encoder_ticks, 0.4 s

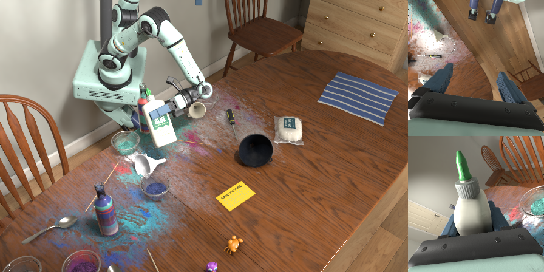R joints 11 25 -25 102 -70 99 9, 124 -547 217, -83 -55 -10, -36 65 -67, 50. L joints -55 24 -8 57 -17 107 41, 297 -26 428, 0 0 -100, 0 100 0, 94. Torso joints 282. Camera 273 -1636 1137, 3 73 -68, 100 -2 2
2179,2334,1767,3214,1255,3178,2151,50,1426,2320,1952,2698,1853,3269,2517,94,282

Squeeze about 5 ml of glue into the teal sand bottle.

2091,2299,1751,3298,1261,3237,2531,46,1426,2318,1952,2701,1853,3268,2517,94,282
